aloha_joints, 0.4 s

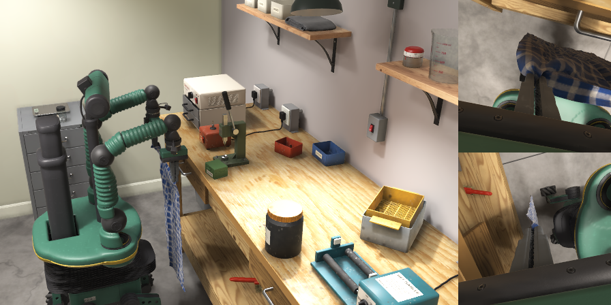R joints -2 -10 -4 86 -1 104 88, 334 -213 888, 0 0 -100, -100 0 0, 3. L joints -4 -8 2 82 1 107 7, 337 162 899, -1 0 -100, 0 -100 0, 5. Torso joints 228. Base. Camera -171 -2192 1964, 32 85 -42, 93 -36 0
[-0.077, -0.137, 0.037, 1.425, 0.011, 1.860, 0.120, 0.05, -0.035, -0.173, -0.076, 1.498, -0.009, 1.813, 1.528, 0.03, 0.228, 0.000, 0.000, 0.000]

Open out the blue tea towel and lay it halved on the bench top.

[-0.067, -0.142, 0.047, 1.443, 0.010, 1.848, 0.120, 0.03, -0.027, -0.179, -0.069, 1.515, -0.011, 1.801, 1.527, 0.05, 0.271, 0.000, 0.000, 0.000]
